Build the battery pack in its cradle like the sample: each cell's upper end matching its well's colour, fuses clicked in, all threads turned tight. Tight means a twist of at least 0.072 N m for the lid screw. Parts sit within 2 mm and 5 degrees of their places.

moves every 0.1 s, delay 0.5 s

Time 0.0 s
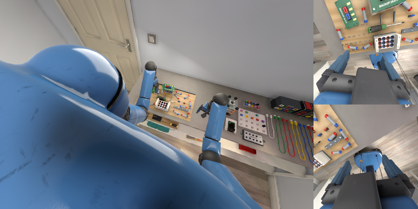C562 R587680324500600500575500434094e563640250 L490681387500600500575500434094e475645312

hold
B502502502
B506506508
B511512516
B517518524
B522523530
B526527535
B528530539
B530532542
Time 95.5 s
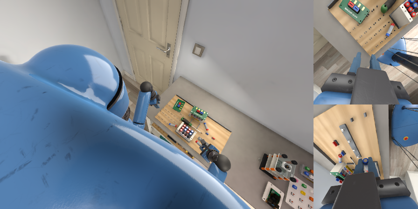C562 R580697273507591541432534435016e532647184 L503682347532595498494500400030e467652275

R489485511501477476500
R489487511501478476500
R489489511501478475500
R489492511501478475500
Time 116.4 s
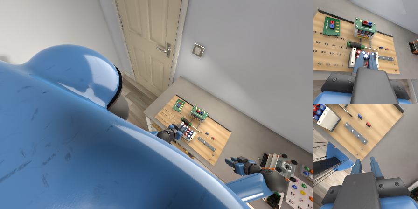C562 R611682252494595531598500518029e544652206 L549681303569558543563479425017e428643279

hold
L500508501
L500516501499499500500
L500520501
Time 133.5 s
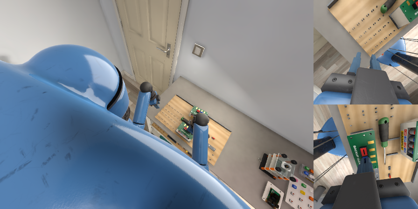C561 R561693301501600501566499575004e551650223 L503682347533595498495500400031e467652275

R500512499
R500513499 L501500501
R500513500
R500514500
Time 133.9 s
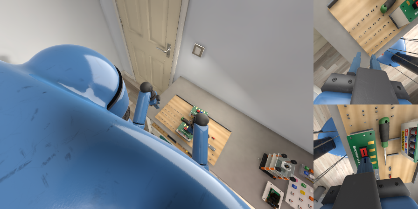C561 R561693301500600500566500575004e551650223 L503682347533595498495500400031e467652275

hold
hold
R500508500
R500502500500500500510
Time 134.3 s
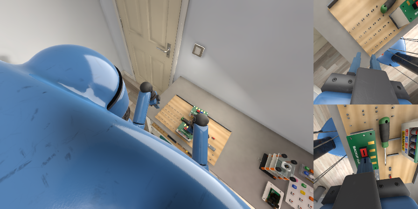C561 R561694301500600501566500575004e551650223 L503682347533595498495500400031e467652275

R500501500500500500509
hold
R500500499
hold
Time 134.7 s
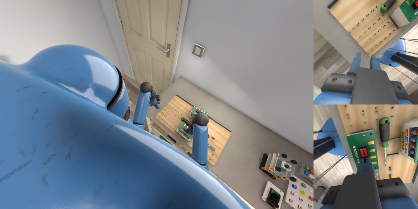C561 R561694301500600500566500575004e551650223 L503682347533595498495500400031e467652275

hold
hold
hold
hold
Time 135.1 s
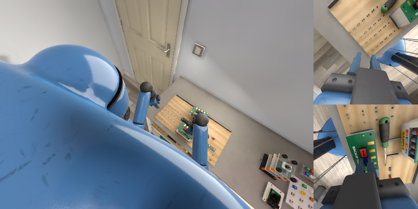C562 R560694300500600500566500575013e550651222 L503682347532595498495500400031e466652274

hold
hold
R502492499
R507486499501500500503
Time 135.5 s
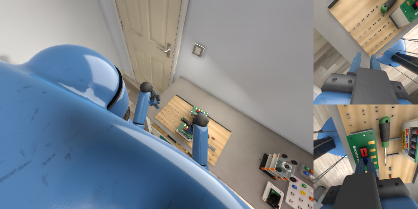C562 R560694300500600500566500575013e551651222 L503682347532595498495500400031e467652274

R516485499502500500500
R526488496503500499500
R538496494504501498500
R545505493504501498500
R548512492503501498500
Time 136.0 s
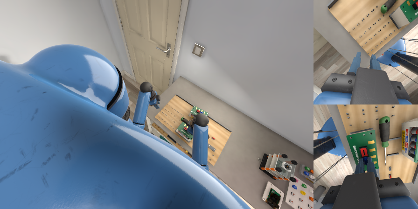C562 R561693300500600500566500575013e551651222 L503682347532595498495500400031e467652274

R549517491
R548521491499500499500
R546525492498499499500
R543527492497499500500
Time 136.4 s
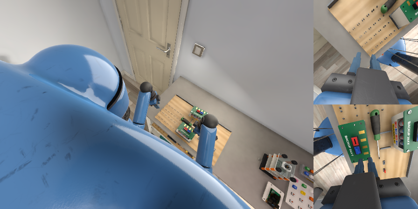C562 R572688298501600505567495574016e552651220 L503682347532595498495500400031e467652274

R538527492496499501500
R530522493496499502500
R521516495497500502500
R511509498498500500500
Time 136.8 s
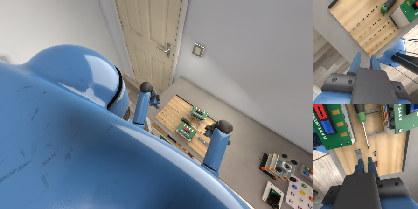C562 R593695294503600507567493574016e555650220 L503682347532595498495500400031e467652274

hold
hold
hold
R500506500
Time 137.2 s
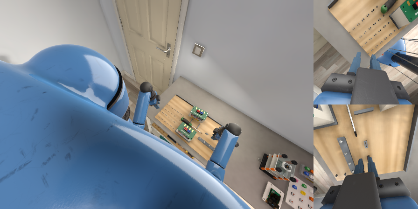C562 R609706291500600502566499575016e562649225 L503682347532595498495500400031e467652274

R500512501
R500512501
R500510501
R499506500
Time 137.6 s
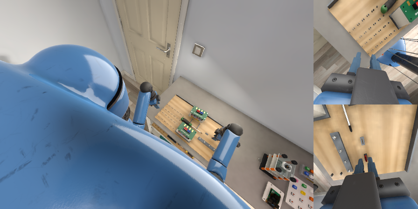C562 R612708290500600500566500575016e564648227 L503682347532595498495500400031e467652274

hold
hold
R500499500500500500484
hold
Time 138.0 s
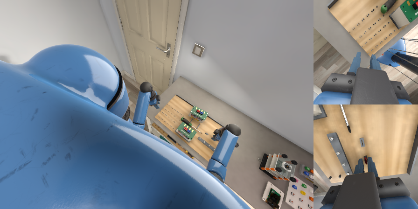C562 R612712290500600500566500575016e564648227 L503682347532595498495500400031e467652274

hold
hold
hold
hold
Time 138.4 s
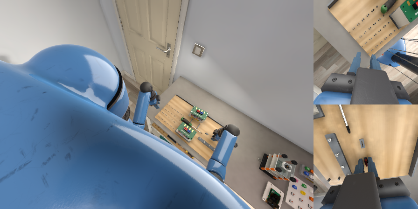C562 R612714291500600500566500575016e564648227 L503682347532595498495500400031e467652274

hold
hold
R497492501501500500500
R492482502502500499500
R481474505503500499500
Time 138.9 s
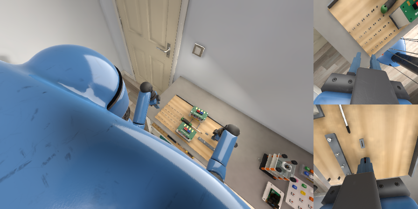C562 R612714291500600500566500575004e564648227 L503682347532595498495500400031e467652274

R472470507503500498500
R463469510504500498500
R457470511504501499500
R454472511503501500500
R452475512502500501500
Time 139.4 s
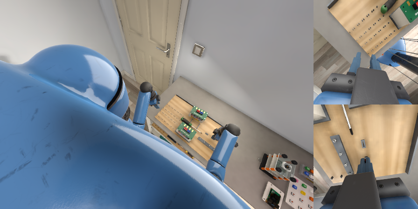C562 R609709291501600502566498575004e562649226 L503682347532595498495500400031e466652274

R450479512500499502500
R449482512498499502500
R450487511497500502500
R452494510496500503500
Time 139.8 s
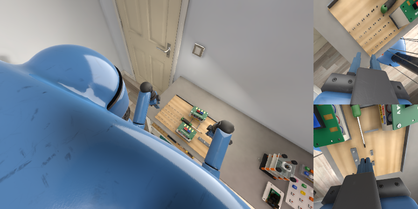C562 R593695296504600508567491574004e556650221 L503682347532595498495500400031e467652274

R461502508495500503500
R472509506496500502500
R484514504498499501500
R493514502499499500500
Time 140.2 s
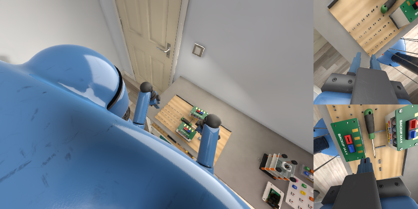C562 R571686301503600507566493575004e552650222 L503682347532595498495500400031e467652274

R498508500
R499502500
hold
hold
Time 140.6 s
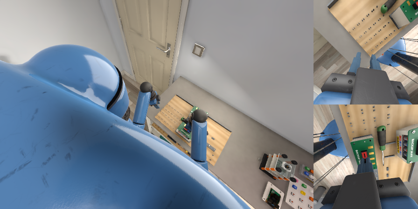C562 R556688304500600501566499575004e550650226 L503682347532595498495500400031e467652274

R500501500
R500502501
R500504501
R500506500
R500508500
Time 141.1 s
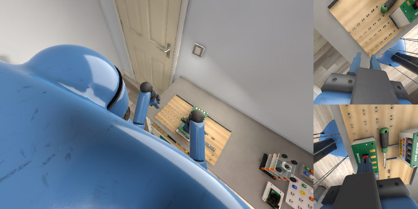C562 R555691304500600500566500575004e550650226 L503682347532595498495500400031e467652274

R500510500
R500512499
R500513499499501501500
hold
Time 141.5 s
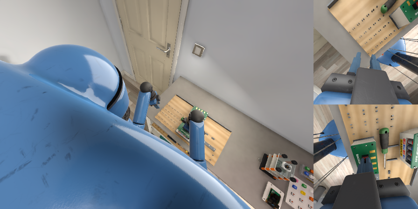C562 R555692305500600500566500575004e550650226 L503682347532595498495500400031e467652274

hold
hold
hold
R500505499
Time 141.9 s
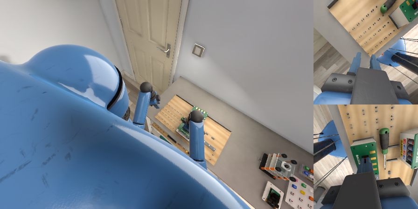C561 R555693306501600501566499575004e550650227 L503682347533595498495500400031e467652275

R500501499500499500510
R500500499500499500509
hold
hold
hold
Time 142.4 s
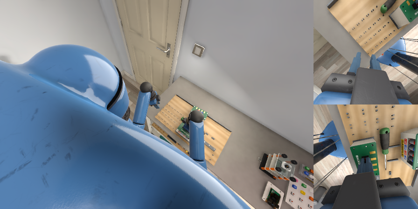C562 R555694305500600500566500575004e550650227 L503682347532595498495500400031e467652275

hold
hold
hold
hold
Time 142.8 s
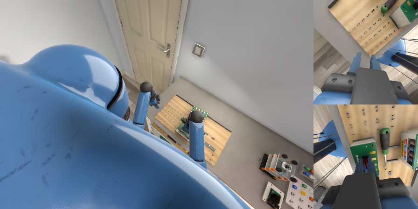C562 R555694304500600500566500575014e550650226 L503682347532595498495500400031e467652274

R505490499504507500503
R510480498509515500500
R516473495512523501500
R522470494514530502500
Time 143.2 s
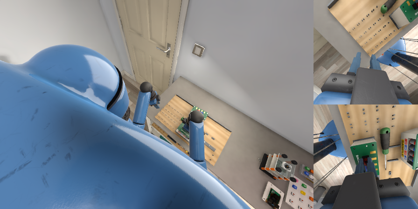C562 R555694305500600500566500575013e550650226 L503682347532595498495500400031e467652274

R526475491514537503500
R529485489510540504500
R530502488505542506500
R529518486500541508500
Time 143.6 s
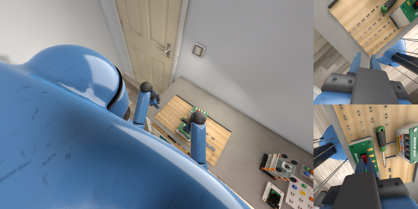C562 R557690304500600507574495567013e550650223 L503682347532595498495500400031e467652274

R527531486495538508500
R524539486492535507500
R519543487490530507500
R515542489489525507500
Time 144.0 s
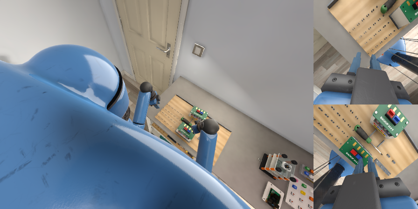C562 R568679301505597525598490519016e550651213 L503682347532595498495500400031e467652275

R511534492491519505500
R508525494493513503500
R504513496496506501500
R501503498499502500500
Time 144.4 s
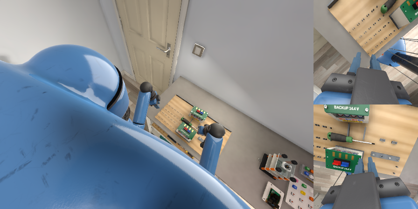C562 R580691294506599516592501461016e550652212 L503682347532595498495500400031e467652274

hold
hold
R500505501500499500500
R500511501
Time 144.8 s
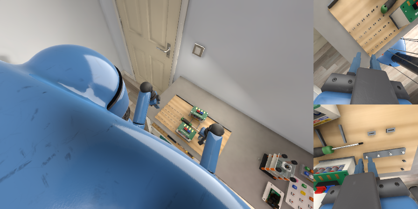C562 R585707290500600501576501435016e553651217 L503682347532595498495500400031e467652274

R500512501
R500509500
R500505500
hold
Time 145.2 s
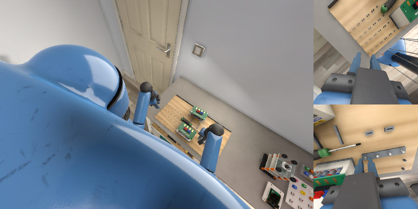C562 R586708290500600500575500433016e553651217 L503682347532595498495500400031e467652274

hold
R500499500500500500484
hold
R500500500
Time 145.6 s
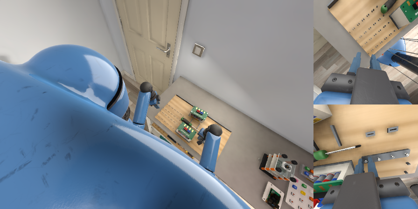C562 R585713290500600500575500434016e553651217 L503682347532595498495500400031e467652274

hold
hold
hold
R499493500500495500500
R497485500501489499500
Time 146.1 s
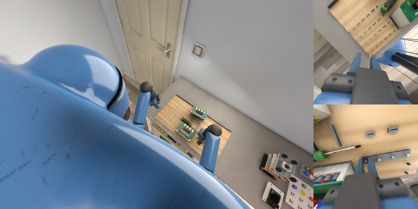C562 R586713290500600500575500434011e553651217 L503682347532595498495500400031e467652274

R495481500502479499500
R493479499502469499500
R491480499502461498500
R490483500502455497500
R490485500501451497500
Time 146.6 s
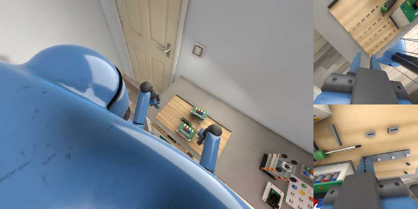C562 R585712290500600500577500436007e553651217 L503682347532595498495500400031e467652274

R489486499500450497500
R489487499500451497500
R489489499500451497500
R490491499500451497500
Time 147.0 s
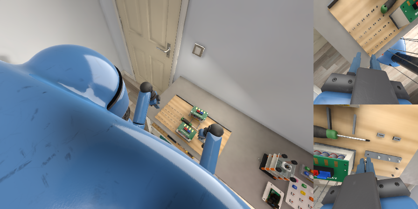C562 R582703290502600503597499475007e551651214 L503682347532595498495500400031e467652274

R489491499499450497500
R489493498499450497500
R489494498499450497500
R489496499498451497500
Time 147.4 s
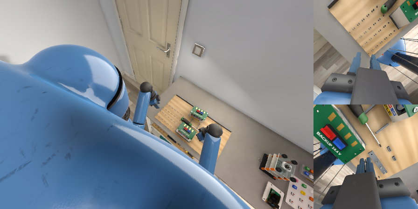C562 R578697290503600506587495548007e550652212 L503682347532595498495500400031e467652274

R489497499497451498500
R489498498497451499500
R489500498497451499500
R490502498497454499500
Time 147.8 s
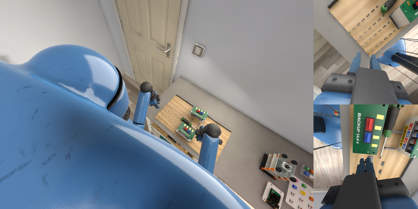C562 R573693289502600507530492595007e550652210 L503682347532595498495500400031e467652274

R491503498497459500500
R493503499498468500500
R496504499499478500500
R498503499499489500500
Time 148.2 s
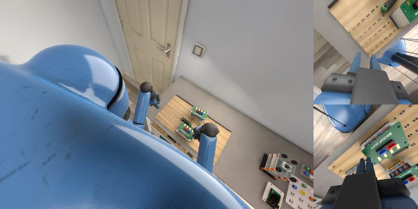C562 R568691289501600505456496590007e549652210 L503682347532595498495500400031e467652274

hold
hold
R500500500500500500500
hold
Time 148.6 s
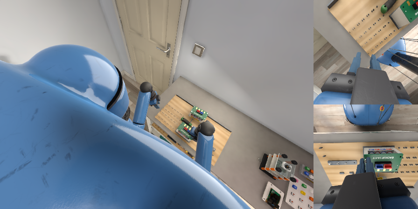C562 R564693288500600501413500549007e549652211 L503682347532595498495500400031e467652274

hold
R501501500
R501503499
R500505499
R500506500
R500506500
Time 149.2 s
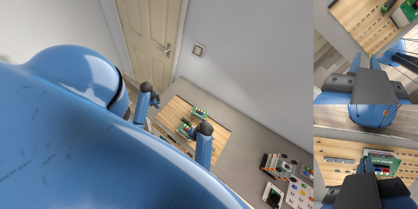C562 R564693288500600500408500540007e549652211 L503682347532595498495500400031e467652274

R500504500
hold
hold
R500502500500524500500
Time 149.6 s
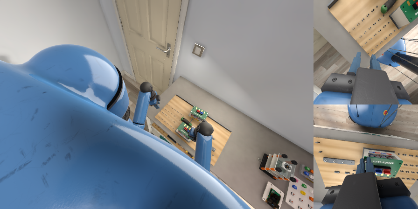C562 R564695288500600500408500540007e549652211 L503682347532595498495500400031e467652274

R500502500500549500500
R500502500500558500500
R500501500500559500500
R500501500500559500500
